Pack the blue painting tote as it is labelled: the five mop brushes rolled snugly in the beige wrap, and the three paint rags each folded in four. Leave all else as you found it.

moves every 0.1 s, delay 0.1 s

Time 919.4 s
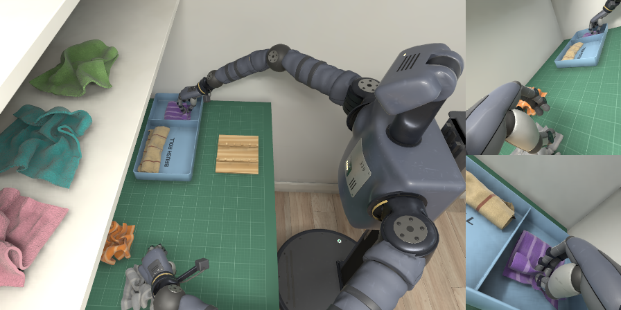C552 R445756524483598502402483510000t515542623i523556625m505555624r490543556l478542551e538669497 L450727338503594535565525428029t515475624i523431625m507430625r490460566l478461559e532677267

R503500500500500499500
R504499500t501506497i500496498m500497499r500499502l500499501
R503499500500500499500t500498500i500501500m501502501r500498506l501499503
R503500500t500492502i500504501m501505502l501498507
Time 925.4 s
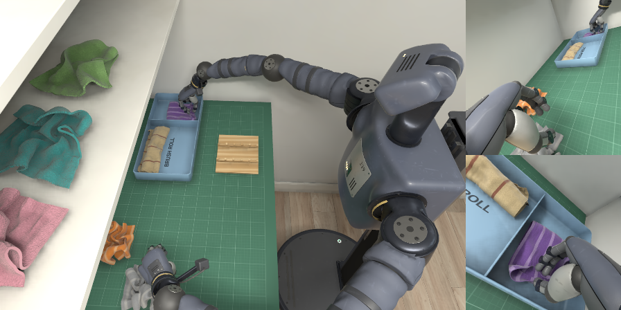C552 R450755523514599499401514506008t515536623i523559625m506559625r490540565l478539559e534676492 L450727338503594535565525428029t515475624i523431625m507430625r490460566l478461559e532677267

R502502500500500504500t500499500i501500500m500499500r500500501l500500501
R503502500500500505500t500498501m500501501r500500501
R502502500501500505500t500499501i500499501m500499501
R502501500t500501500i499500500m500499500
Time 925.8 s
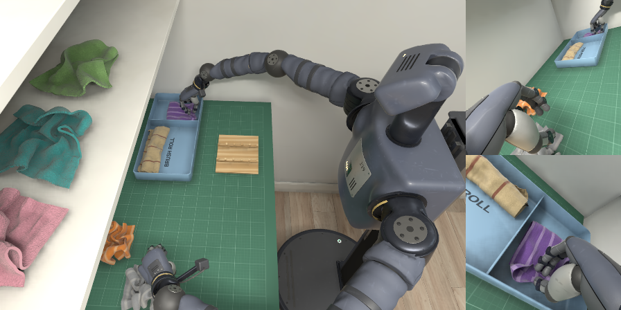C552 R451756523508600499401508506008t515536624i524558625m506558625r490540566l478539559e537674495 L450726338503594535565525428029t515475624i523431625m507430625r490460566l478461559e532677267

R502501499500500502500t501508498i499497499m500496498r500500497l501500498
R501500500500500503500t501511497i499495498m500495498
R501500500l501501497
R501500500500500501500r500500497l501501497
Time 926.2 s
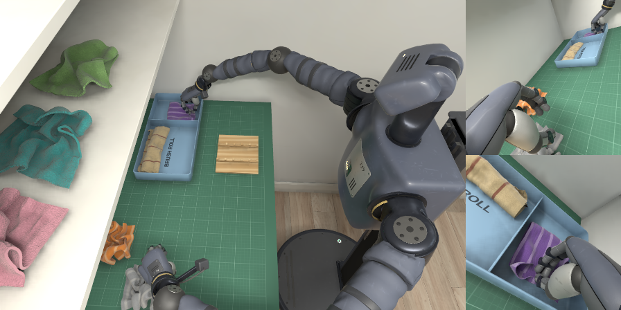C552 R451756523504600500400504506000t516543622i523555624m506554624r490540564l479539558e539672498 L450727338503594535565525428029t515475624i523431625m507430625r490460566l478461559e532677267

hold
Ri500497500m500498500r500500497l500500498
Rm500498499r500500497l500500498
Rt500504499l500500498
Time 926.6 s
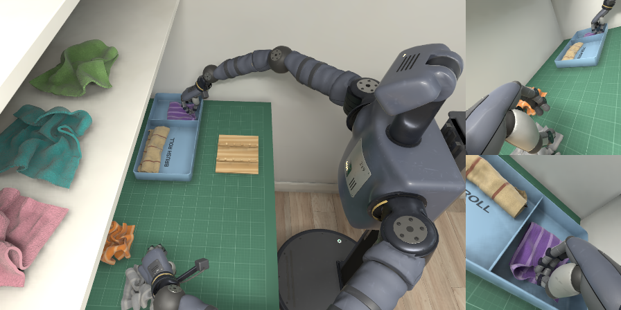C552 R451757523504600500400504507000t516544622i523554624m506553624r490540561l479540555e540672499 L450727338503594535565524428029t515475624i523431625m507430625r490460566l478461559e532677267

Ri499497499m499497499r500501497l500501498
Ri499497499l500501498
Rt500505498
Ri500496499r500501499l500501498
hold
Rr500501499
Rr499501499
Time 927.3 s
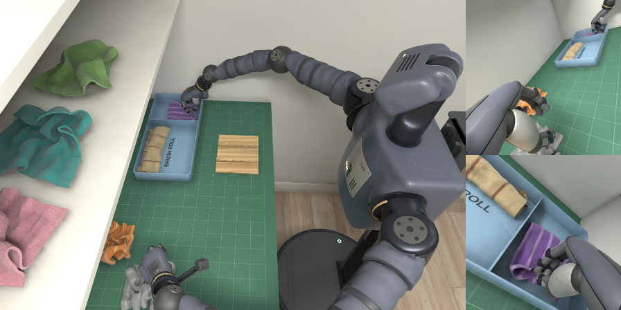C552 R451757523504600500400504507000t516544622i524553625m505552624r490541557l478542551e540672499 L450727338503594535565525428029t515475624i523431625m507430625r490460566l478461559e532677267

hold
Rr499501499
R500499500500500501500
R499497500500500502500
R499496500500501503500
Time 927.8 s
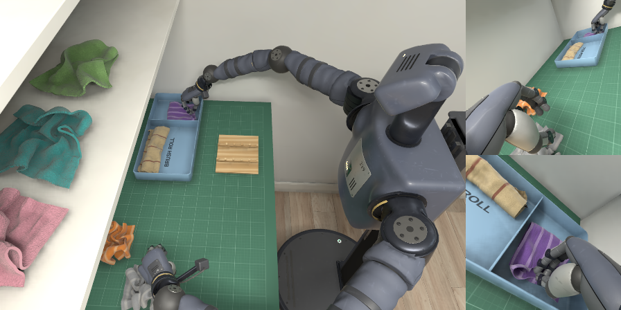C552 R451756523503600500400503507000t516544622i524553625m505552624r489543556l478542551e540672499 L450727338503594535565524428029t515475624i523431625m507430625r490460566l478461559e532677267

R498495500500501503500
R499495500500501503500
R498495500500501503500t499498502i500497500m501498501r501498510l501497509
R498495500500501503500
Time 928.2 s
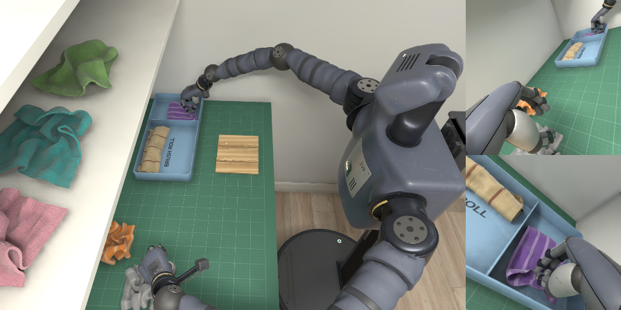C552 R450754523498600500400498508000t516544622i524553625m505552624r489543556l478542551e542670500 L450727338503594535565525428029t515475624i523431625m507430625r490460566l478461559e532677267

R497494500501501505500t500500501i500496500m501497501
R497493500501501506500t500504500i500495499m500496500
R497493500500502506500t500503500i499499500m500499500
R497495500t500505499i499498500m499498499r500500499l500501499
